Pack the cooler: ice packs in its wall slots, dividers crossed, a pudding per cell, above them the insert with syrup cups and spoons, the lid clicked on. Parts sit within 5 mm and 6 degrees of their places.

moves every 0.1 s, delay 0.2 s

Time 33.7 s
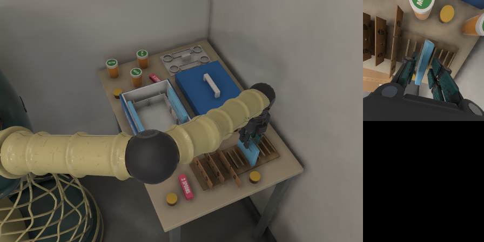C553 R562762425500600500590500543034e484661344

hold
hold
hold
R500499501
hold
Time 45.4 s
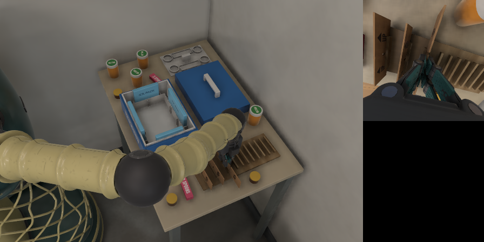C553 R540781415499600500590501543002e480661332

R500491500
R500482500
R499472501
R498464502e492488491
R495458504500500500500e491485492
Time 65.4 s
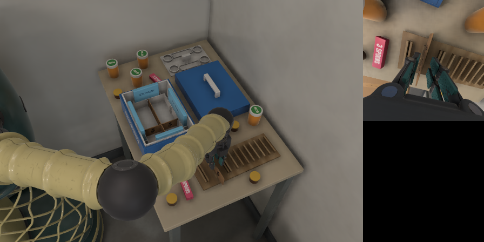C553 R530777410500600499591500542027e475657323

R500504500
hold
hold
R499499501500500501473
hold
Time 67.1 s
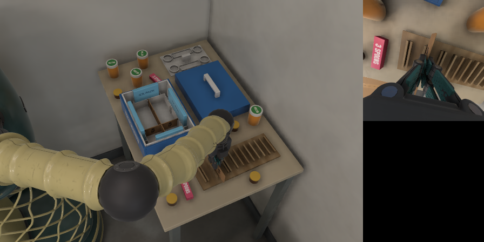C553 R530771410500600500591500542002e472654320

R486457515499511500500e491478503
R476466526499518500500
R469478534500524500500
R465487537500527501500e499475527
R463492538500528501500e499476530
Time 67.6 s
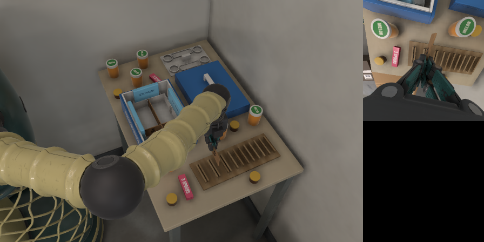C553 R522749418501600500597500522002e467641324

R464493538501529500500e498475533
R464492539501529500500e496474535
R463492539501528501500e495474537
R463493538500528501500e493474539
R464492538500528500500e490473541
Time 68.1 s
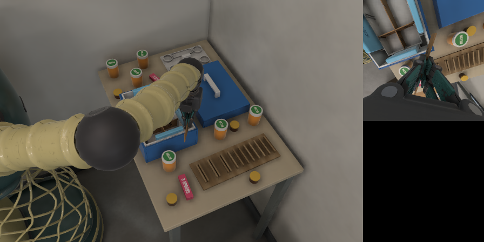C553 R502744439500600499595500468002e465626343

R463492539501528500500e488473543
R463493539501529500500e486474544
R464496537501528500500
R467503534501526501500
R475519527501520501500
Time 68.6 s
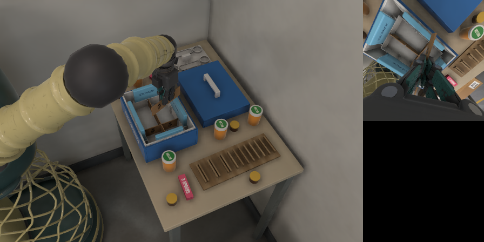C553 R482740460500600499564499423002e458611368

R484535518501513500500e502504540
R493544508500506500500e510513533
R498545502e513516527
R500535500501500500500
R500523499
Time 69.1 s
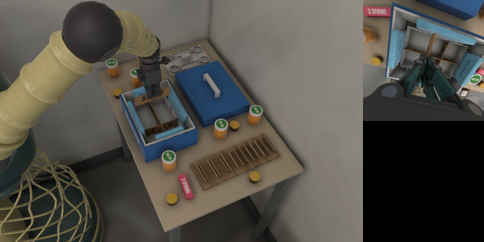C553 R472756470500600498541499409002e459613389

R499511500
hold
hold
hold
R501504499502500497500
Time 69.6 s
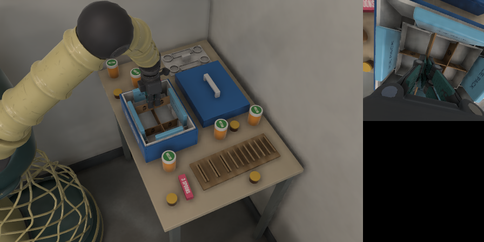C553 R472765470500600499541500409002e461616393

R501508499503501495500
R499508499502500495500
R499506499501500497500
R499504500
R499504499499500502500
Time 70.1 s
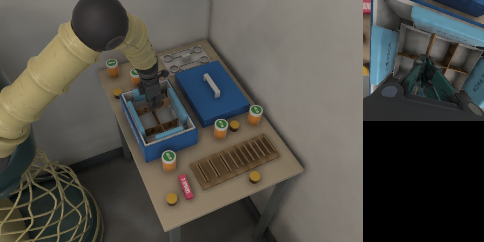C553 R472768470506600503541500409002e457613399

R500505500498500504500
R501505501498500505500
R501504501499500504500
R501503500
hold
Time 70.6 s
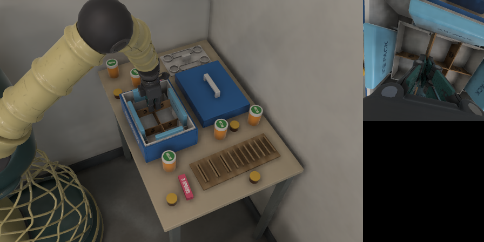C553 R472770470500600500541500409002e462618396

hold
hold
R501504501e503504500
R501508501
R500509500
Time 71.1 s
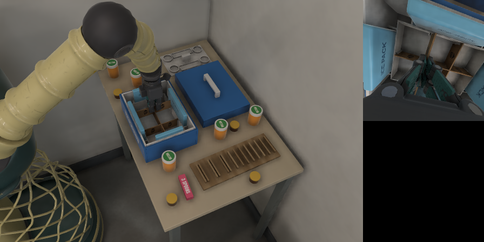C553 R473771470500600500540500409002e463619396

R499507500
R499504500
R500502500
hold
hold
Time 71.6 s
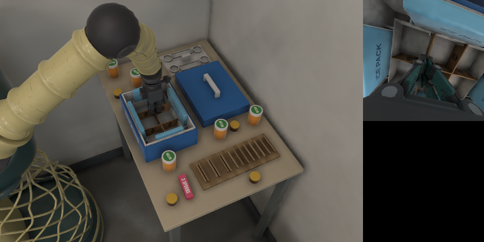C553 R473775470500600500540500408002e464621399

R500504500
R500509500
R500511500
R499509501
hold
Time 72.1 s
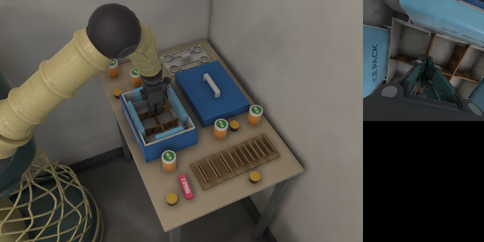C553 R473778470499600500540500408002e465622401

R500501500
hold
hold
R499500500500500500510
R499500500500500500508
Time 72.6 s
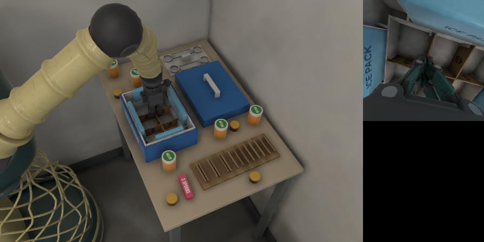C553 R473780470499600500540501408002e465623402

hold
hold
R500498500
R500490500e499496493
R500480501e496491487
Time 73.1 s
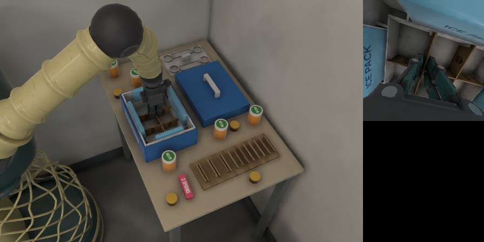C553 R473779470499600500540501408014e465623401

R500467500e492485479
R499457500e490482473
R500457500e490483473
R503464499e492487477
R512476496e498495480
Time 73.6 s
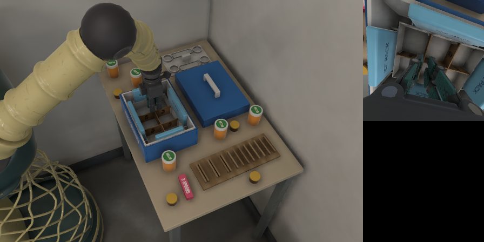C553 R473763470500600500540501409014e460614390

R522486494499500500540e504503482
R533495490499500500540e510510482
R543499488500500500540
R547501486500500500538
R548501485
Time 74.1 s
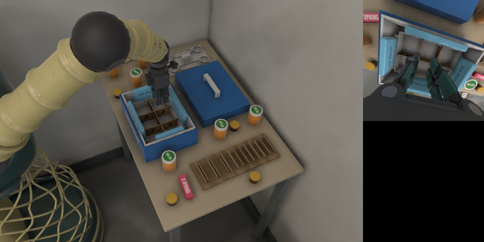C553 R485754466499600500540500409051e463616379

R548500485e514517483
R548500485e514518484
R549500485e512518487
R549500486e511518490
R548500486e511517493
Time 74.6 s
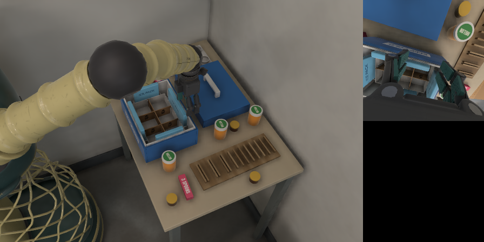C553 R512754458499600500540501409075e471627369

R545502487e511517495
R539509489e511518499
R530517491e511518502
R517520495e509515504
R507517499e505509504
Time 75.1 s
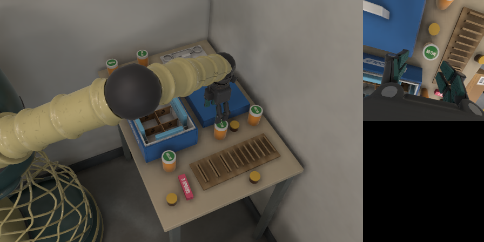C553 R537758450499600500540501409075e477637367

R501509500e502504503
R499502501e500500501
hold
hold
R500509501500500499500
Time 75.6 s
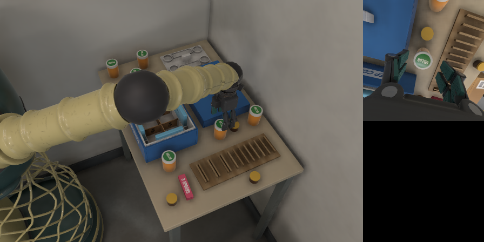C553 R539763449499600500540500409075e479640368

R500517501
R500520501
R500517501
R500509500
R499502500
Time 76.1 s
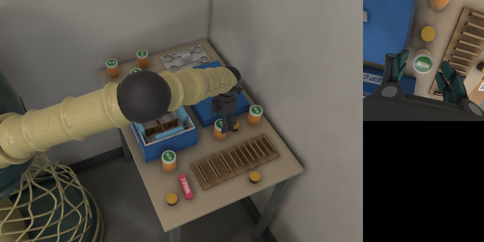C553 R540770450500600500540500408075e481643371

hold
R499500500500500500460
R500500500500500500460
R500500500500500500460
R500499500500500500460
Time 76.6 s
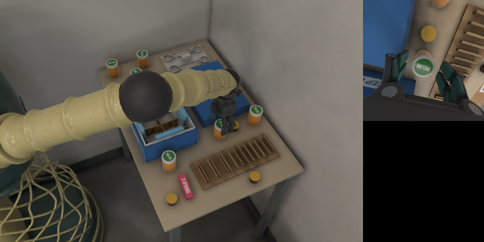C553 R539772450500600500540500408068e481643371

R499500501500500500490
R499500501500500500490
R499500500500500500490
hold
hold
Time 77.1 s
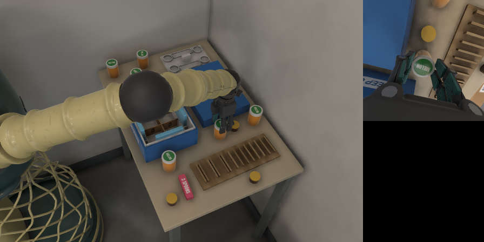C553 R539772450500600500540500408051e481643371

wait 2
R500490500e499498496
R500479500e496492492
R499465501e492485491
R498454501e488479490
R497449501e486478489
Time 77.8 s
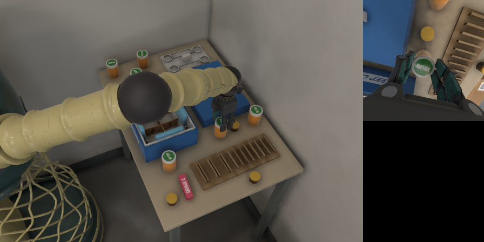C553 R539764450500600500540500408051e479640369

R494450500e486478489
R483457500e484476488
R469466500e482474487
R458479500e482476488
R452489500e482479489
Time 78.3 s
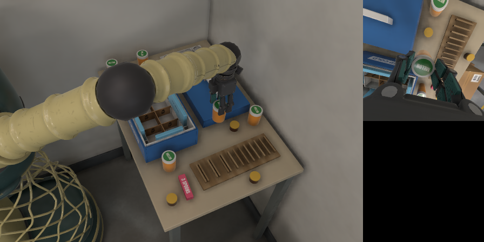C553 R532740450501600500540500409051e470626362

R449495500e483481491
R449497500e484481492
R450497500e484482494
R453499500e486485496
R462507500e491491500
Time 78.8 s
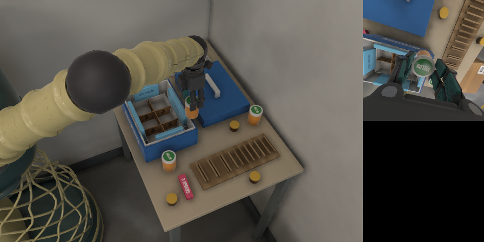C553 R505736450501600500540500409051e460615357

R472517500e498497506
R485528500e506505511
R495534501e512510514
R499530501
R500520500
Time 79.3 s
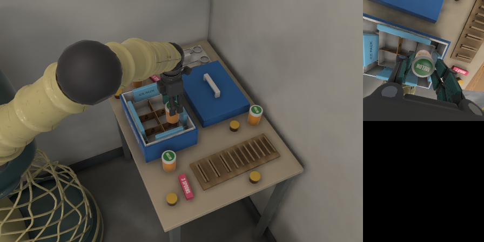C553 R492747450500600500540500409051e460614361

R499509500
hold
R500499500
hold
R500501500
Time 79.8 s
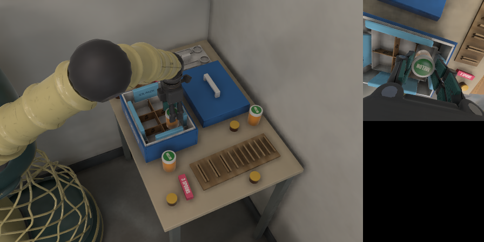C553 R492753450500600500540500409051e462616364

R500508499
R501514498500499500500
R501514499
R500512500e506507503
R499512500
R499515500
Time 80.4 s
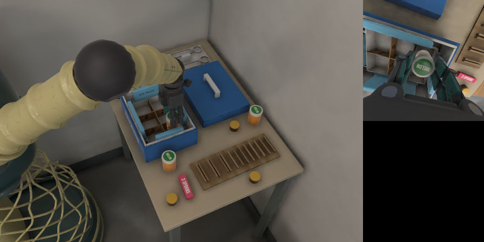C553 R492759449500600500541500409051e465619366

R499517501
R500515501
R500511500
R499507499
R499503500
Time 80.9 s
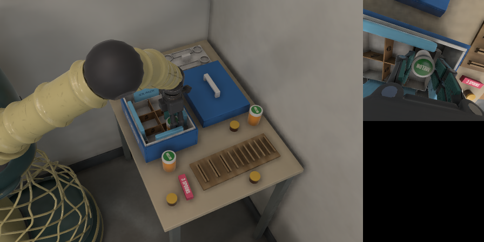C553 R492768449500600500541500409051e468622371

hold
hold
R500501500500500501510
R500501500500500500504
R500501500500500500500
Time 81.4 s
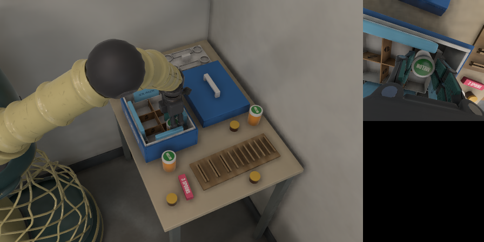C553 R492769449500600500541500409051e468622371

hold
R500495500e500500494
R500485500e496496490
R499474500e491490486
R498466500e488487483
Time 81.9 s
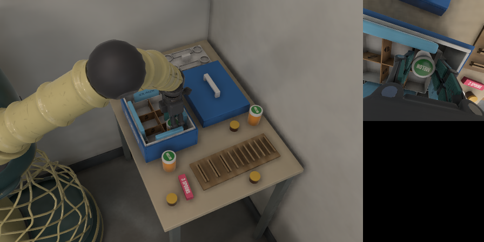C553 R492767449500600500541500409055e467622369

R496468505e489488490
R492478514e492491503
R486489526499500500520e496493519
R480497536
R475501542500500500500
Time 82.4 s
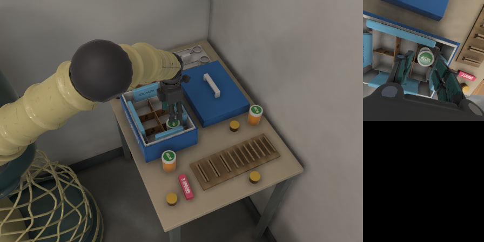C553 R489753455500600500541500409057e462616368

R473502545e496498541
R473501545e496500540
R473501546e495500541
R473501547e493501542
R472502546e492502541
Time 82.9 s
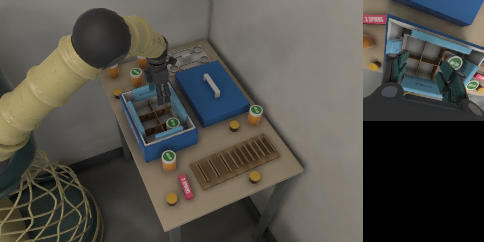C553 R476753477500600499541499409075e460614392

R473501546e491503540
R473501546e490504540
R473501546e489505539
R473502545e489506538
R476506541e490508536
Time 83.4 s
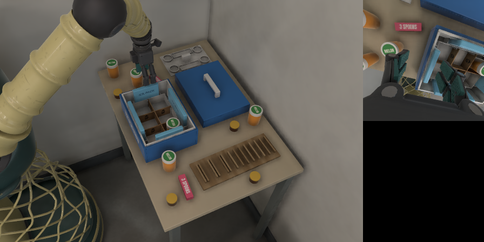C553 R461754503500600499541499409075e454616416

R480514534e492512534
R486519524
R493520512
R498515503
hold
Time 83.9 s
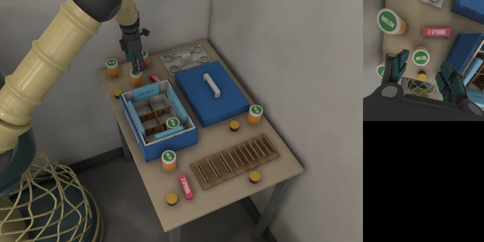C553 R451761521500600499541499409075e450622433

R500501499501500500500
hold
hold
R501508500
R502517500
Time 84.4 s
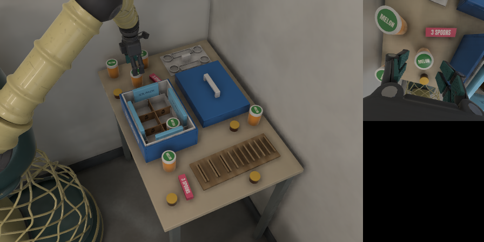C553 R450763521500600500541500409075e450623434

R501520500
R501516500e504509506
R500508500
hold
R499500500
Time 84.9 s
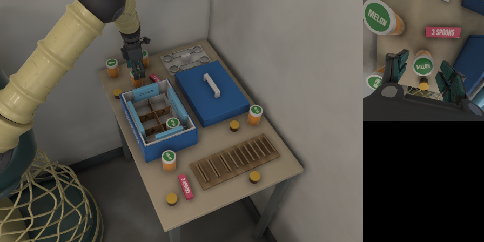C553 R451771521500600500541500409075e452627438

R499500500500500500460
R500500500500500500460
R500500500500500500460
R500500500500500500460
R500500500500500500490
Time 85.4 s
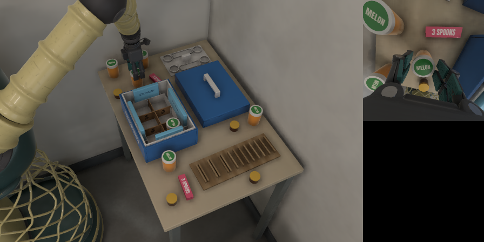C553 R451771521500600500541500409051e452627438

R500500500500500500490
R500500500500500500490
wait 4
R499490500
R499479500
R500465500e496483483
R500455499e496480477
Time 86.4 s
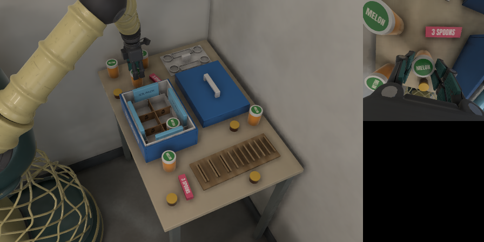C553 R451769521500600500541500409051e451625436

R501450498e496478475
R503450495e496478474
R510457486e499481468
R517467474e504485462
R525479465e509490459
